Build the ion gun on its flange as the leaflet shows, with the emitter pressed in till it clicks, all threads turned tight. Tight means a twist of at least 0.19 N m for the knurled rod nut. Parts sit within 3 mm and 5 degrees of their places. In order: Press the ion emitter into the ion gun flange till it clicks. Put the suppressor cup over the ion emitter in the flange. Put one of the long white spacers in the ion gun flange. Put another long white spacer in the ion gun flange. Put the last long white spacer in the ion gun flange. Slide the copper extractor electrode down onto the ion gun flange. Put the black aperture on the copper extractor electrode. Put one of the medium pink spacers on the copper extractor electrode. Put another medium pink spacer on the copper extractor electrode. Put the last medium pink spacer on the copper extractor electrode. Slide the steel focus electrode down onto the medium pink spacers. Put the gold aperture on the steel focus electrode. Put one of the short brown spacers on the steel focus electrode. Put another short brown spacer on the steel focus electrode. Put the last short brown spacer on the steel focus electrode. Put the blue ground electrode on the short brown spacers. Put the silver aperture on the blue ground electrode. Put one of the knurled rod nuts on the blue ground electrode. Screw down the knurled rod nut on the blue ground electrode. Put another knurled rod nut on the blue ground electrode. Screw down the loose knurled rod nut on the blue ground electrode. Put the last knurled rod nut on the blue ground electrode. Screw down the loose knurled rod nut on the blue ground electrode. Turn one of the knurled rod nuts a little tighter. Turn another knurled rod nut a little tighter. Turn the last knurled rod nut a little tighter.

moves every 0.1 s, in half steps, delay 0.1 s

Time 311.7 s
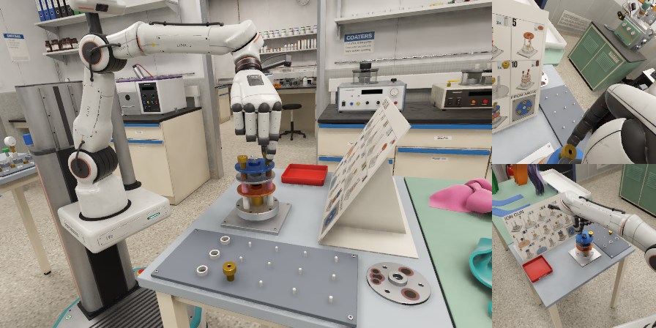C519 R507547414500600500515500401007t522546676i522586679m510562599r486559589l469557580e396482466

Rt497496500i504502499
Rt490500500i509499500
Rt485505500i514495500
Rt485508500i514492500
Rt492509500i508492499
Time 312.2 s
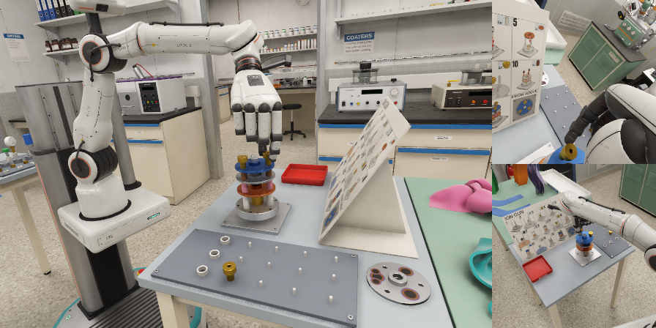C519 R507547414500600500515500401011t512542676i532587679m510562599r486559589l469557580e396482466

Rt501510499i500491498
Rt507512498i495489497
Rt509511498i494489497
Rt509505500i495492498
Ri495493498
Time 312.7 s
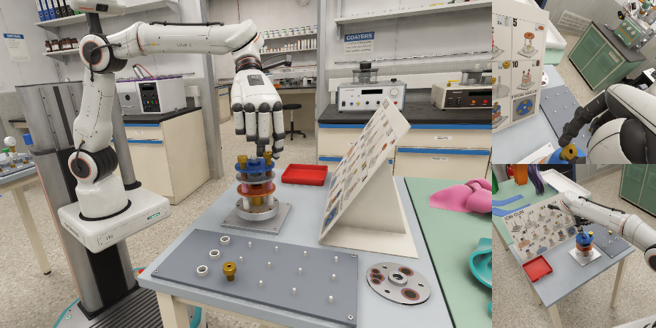C519 R507546414500600500515500401000t507553676i538578678m510562599r486559589l469557580e396482466

Rt510505499i494493497
Rt511505498i494493496
Rt512506497i493493496
Rt512507497i493491496
Rt511508497i493490496
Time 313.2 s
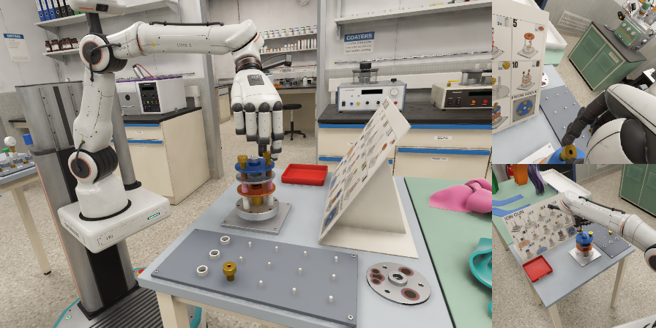C519 R507546414500600500516500401003t512548676i531583678m510562599r486559589l469557580e396482466

Rt510510497
hold
Rt502498500i498501500
Rt501495500i499504500
Rt499495500i501503500
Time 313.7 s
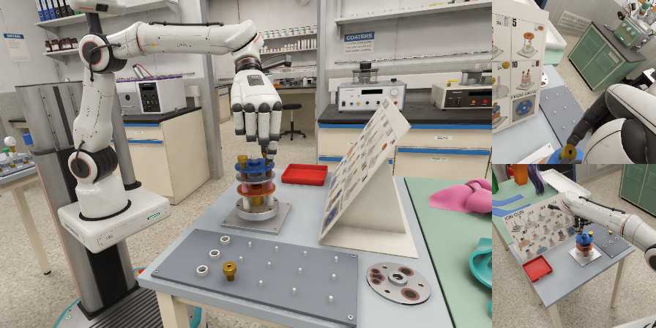C519 R507547413500600500516500401008t521545676i523586678m510562599r486559589l469557580e396482466

Rt493498500i507501500
Rt487503500i513497500
Rt484507500i514492500
Rt489509500i510491499
Rt497509500i502491499
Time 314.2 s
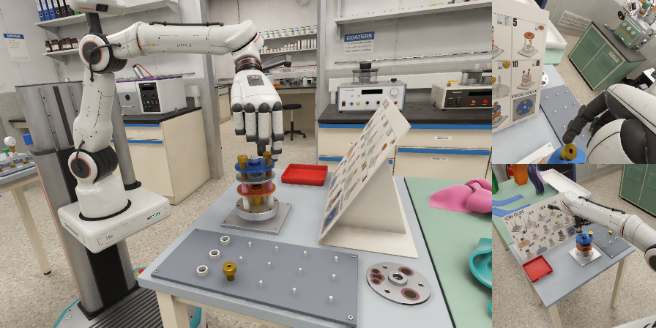C519 R507547414500600500515500401009t508544676i535586679m510562599r486559589l469557580e396482466

Rt504511499i496490498
Rt509512498i494489497
Rt509506499i495491497
Rt509505499i495492497
Rt510505499i495492497
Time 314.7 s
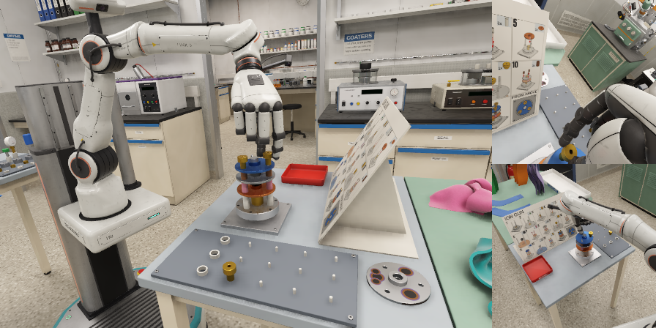C519 R507546414500600500515500401000t507552676i537579679m510562599r486559589l469557580e396482466

Rt510506498i494492496
Rt511506498i493492496
Rt512507497i493491496
Rt512509497i494490496
Rt510510497i495489496
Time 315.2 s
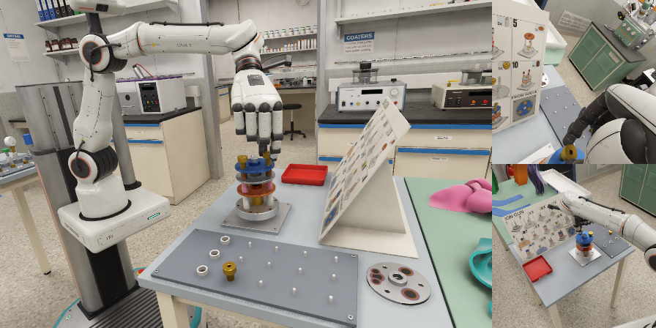C519 R507546414500600500516500401005t515547677i529584679m510562599r486559589l469557580e396482466

hold
Rt501499499i497500499
Rt499495500i499503500
Rt499495500i500503500
Rt495496500i504502500
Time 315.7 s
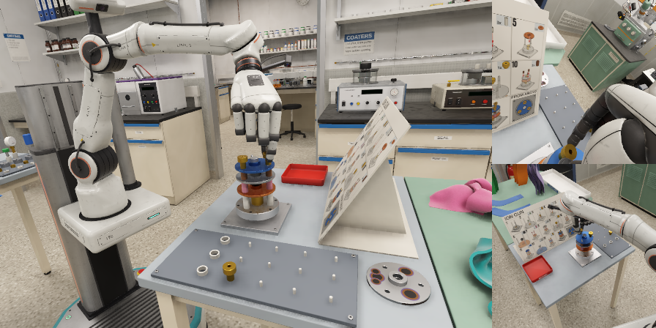C519 R507547414500600500515500401009t522544676i522587678m510562599r486559589l469557580e396482466

Rt489501500i510498500
Rt485506500i515494500
Rt486509500i513492500
Rt494509500i506492499
Rt502510499i499491498
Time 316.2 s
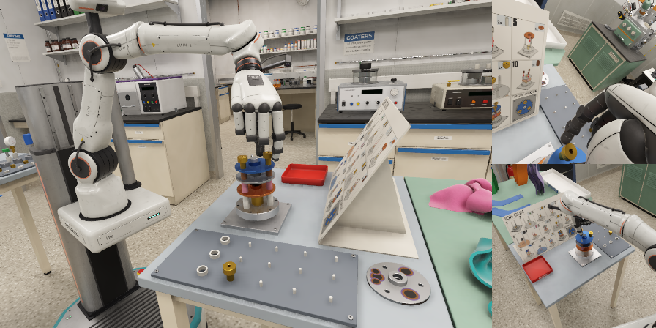C519 R507547414500600500515500401006t506545677i538584679m510562599r486559589l469557580e396482466

R496500498t508512498i495489497
Rt510508499i494491497
hold
Rt509505499i495493497
Rt510505499i495493497
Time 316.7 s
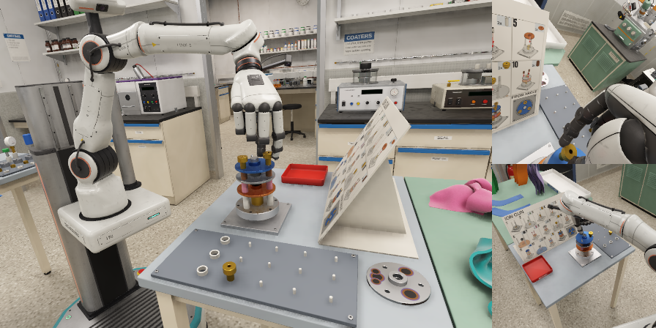C519 R507546414500600500515500401000t508552676i536579678m510562599r486559589l469557580e396482466

Rt511506498i494493497
Rt511506497i493492496
Rt511507497i493491496
Rt511509497i494490496
Rt509510497i495489496
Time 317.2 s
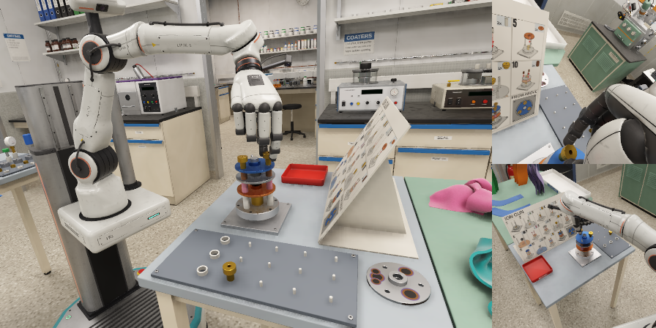C519 R507547414500600500516500401005t516547676i528584679m510562599r486559589l469557580e396482466

Rt504499500i497499500
Rt502497500i499501500
Rt501495500i500503500
Rt498496500i502502499
Rt492499499i508500499
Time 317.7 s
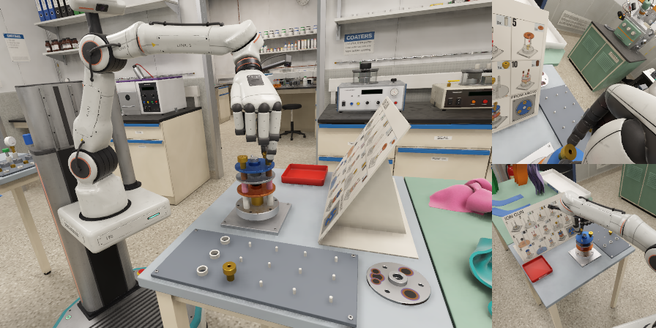C519 R507547414500600500515500401011t522543676i522588679m510562599r486559589l469557580e396482466

Rt485504500i513496500
Rt484508500i514492500
Rt490509500i509492500
Rt499509500i501491499
Rt506512498i496490497
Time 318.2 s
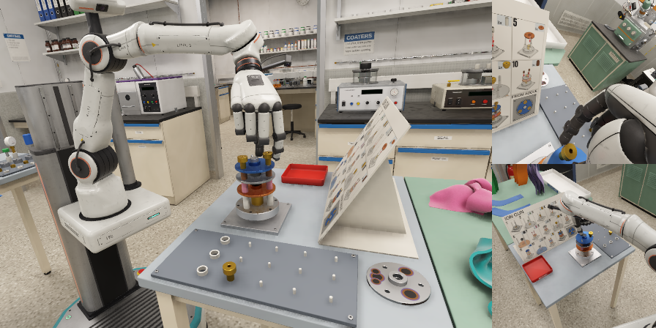C519 R507547414500600500515500401005t505546677i539582678m510562599r486559589l469557580e396482466

Rt509513498i493488496
Rt509506499i495491497
Ri495492497
Rt510505499i495492497
Rt511505498i494492496
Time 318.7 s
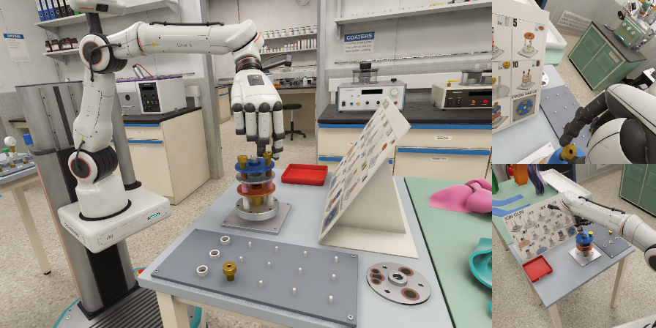C519 R507546414500600500515500401000t508552676i536580678m510562599r486559589l469557580e396482466

Rt512506498i493492496
Rt512507497i493491496
Rt511509497i493490496
Rt509510497i495489496
Rt507511497
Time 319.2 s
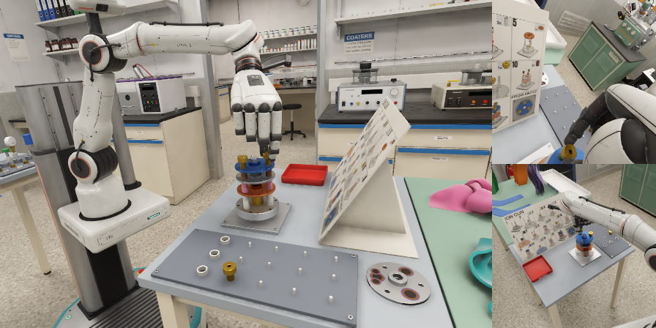C519 R507547414500600500515500401006t518546676i527585679m510562599r486559589l469557580e396482466

Rt501498500i498500500
Rt499495500i499503500
Rt498494500i500503500
Rt494497500i505501500
Rt488502500i512498500
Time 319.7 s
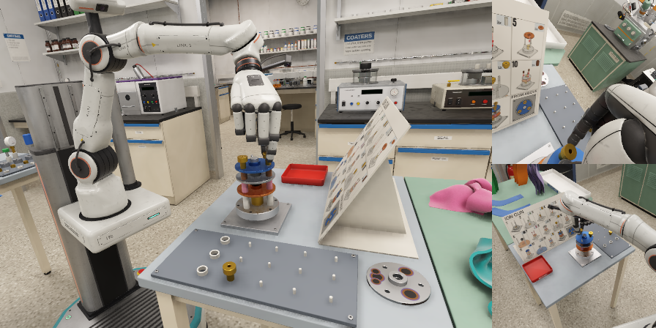C519 R507547414500600500515500401012t521542676i522588679m510562599r486559589l469557580e396482466

Rt484507500i515494500
Rt487508499i512492499
Rt496509500i504491499
Rt503511499i497490498
Rt508514498i494489497
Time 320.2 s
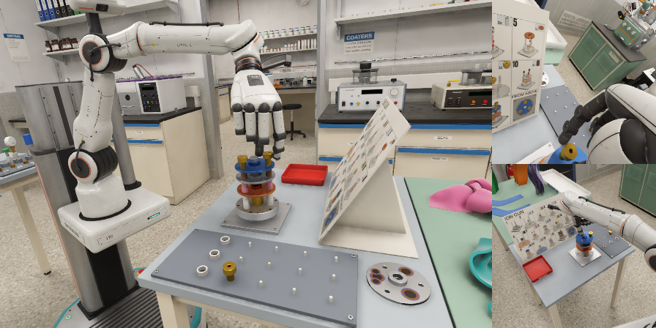C519 R507547414500600500515500401004t505546677i540581678m510562599r486559589l469557580e396482466

Rt509510498
Ri495492498
Rt508506499i495493497
Rt509506498i494493496
Rt510507498i494493496
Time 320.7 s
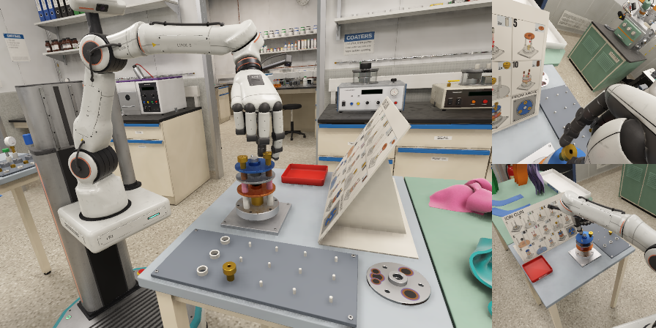C519 R507546414500600500516500401000t510550677i535580679m510562599r486559589l469557580e396482466

Rt510507497i493492496
Rt510508497i493491496
Rt509509496i494489496
Rt508510497
Rt502499500i497499500
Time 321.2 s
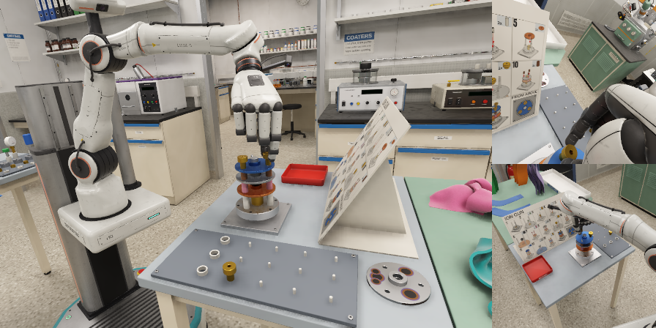C519 R508547414500600500516500401006t519546676i525585678m510562599r486559589l469557580e396482466

Rt500496500i499502500
Rt500495500i500503500
Rt496496499i503502499
Rt490500500i509499500
Rt485505500i514495500
